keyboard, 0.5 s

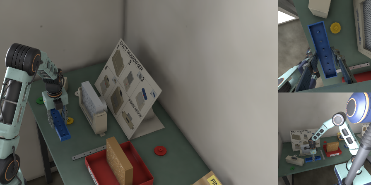R -298 1414 1283, 0 100 1, 89 0 45, 44. Base. Camera 1507, 3 69 73, 100 -5 0

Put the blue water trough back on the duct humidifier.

> d39 r101 w33 x8
